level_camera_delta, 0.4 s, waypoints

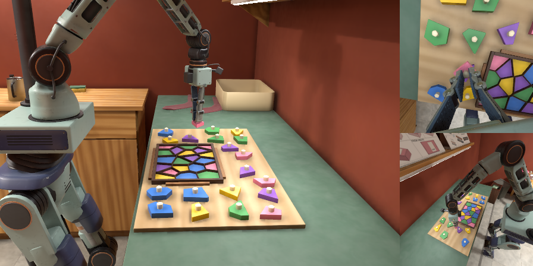R -3 364 1261, 0 100 0, 51 0 -86, 14. Base. Camera 477, 1 32 95, 100 -2 0

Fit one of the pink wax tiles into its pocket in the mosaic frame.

R529516422499436499495 B500500500
